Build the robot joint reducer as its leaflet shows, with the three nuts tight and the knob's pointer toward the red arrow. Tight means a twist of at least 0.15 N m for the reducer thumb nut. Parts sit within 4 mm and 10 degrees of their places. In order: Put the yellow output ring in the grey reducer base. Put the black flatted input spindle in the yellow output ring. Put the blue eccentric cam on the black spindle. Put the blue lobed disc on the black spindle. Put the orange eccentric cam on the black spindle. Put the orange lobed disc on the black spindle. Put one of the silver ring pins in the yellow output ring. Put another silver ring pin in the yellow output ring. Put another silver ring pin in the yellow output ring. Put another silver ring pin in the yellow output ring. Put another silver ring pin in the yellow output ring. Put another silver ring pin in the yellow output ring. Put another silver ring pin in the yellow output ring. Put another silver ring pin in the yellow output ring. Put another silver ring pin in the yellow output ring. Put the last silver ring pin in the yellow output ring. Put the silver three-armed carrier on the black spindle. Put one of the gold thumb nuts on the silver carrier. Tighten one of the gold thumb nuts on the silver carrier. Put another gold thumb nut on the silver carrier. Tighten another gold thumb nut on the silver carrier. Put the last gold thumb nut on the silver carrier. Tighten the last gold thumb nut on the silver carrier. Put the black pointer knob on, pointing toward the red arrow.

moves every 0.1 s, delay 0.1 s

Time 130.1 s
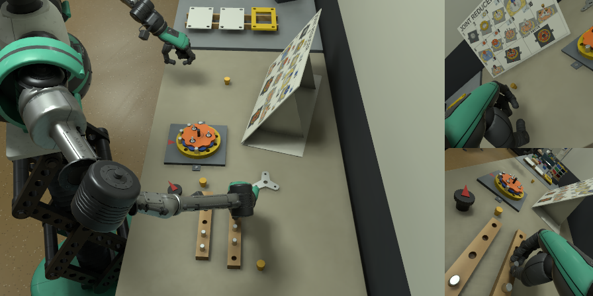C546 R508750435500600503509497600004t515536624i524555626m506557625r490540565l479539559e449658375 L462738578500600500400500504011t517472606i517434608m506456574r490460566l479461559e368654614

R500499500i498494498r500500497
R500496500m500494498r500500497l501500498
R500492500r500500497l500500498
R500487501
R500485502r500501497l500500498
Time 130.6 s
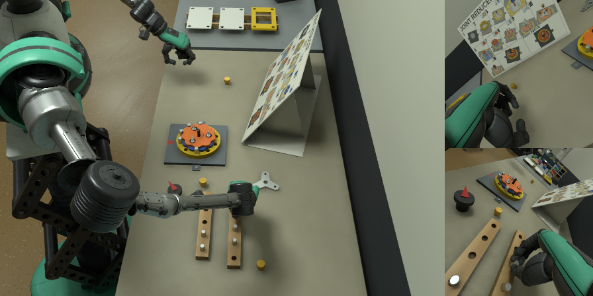C546 R508748435500600503509497600002t515538624i524555626m506556625r490540560l479539555e448657374 L462738578500600500400500504011t517472606i517434608m506456574r490460566l479461559e368654614

R496487507500498500500
R491491514500496500500t501510497r500501498l500501498
R485494525500493500500
R479495536500491501500r499501498l500501498e508498505
R475496542500489501500e513499509
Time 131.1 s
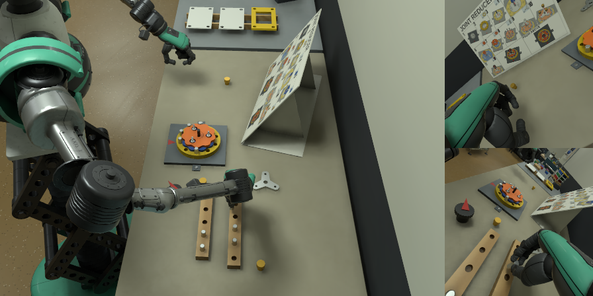C546 R505743441501600503503497600002t515538624i524554626m506556625r490541558l479540553e448656374 L462738577500600500400500504011t517472606i517434608m506456574r490460566l479461559e368654614

R475496543500488500500e515500511
R474497543500488500500r500502499l500501499e517500513
R474497543501489500500e519501516
R474497543501489500500e520501518
R474497543500488500500
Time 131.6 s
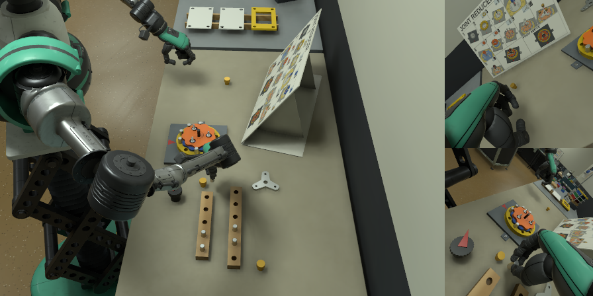C546 R490742467499600503480497598002t515538624i524554626m506556625r490543556l478542551e458656382 L462738578500600500400500504011t517472606i517434608m506456574r490460566l479461559e368654614

R474496543500488500500
R474496543501488500500
R474497542501489500500e523501531
R477498538500490500500
R484503526500493500500
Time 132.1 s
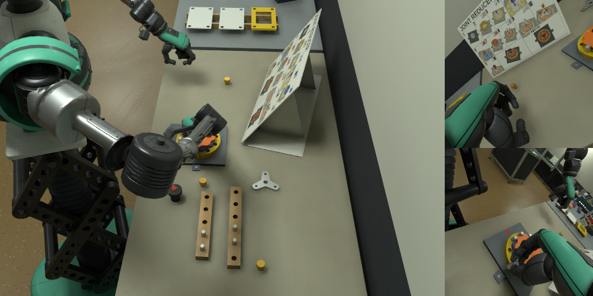C546 R476740490499600502460497591002t515538624i524554626m506556625r490543556l478542551e471657397 L462738578500600500400500504011t517472606i517434608m506456574r490460566l479461559e368654614

R492509513
R497507504501499500500
R499502500
hold
hold
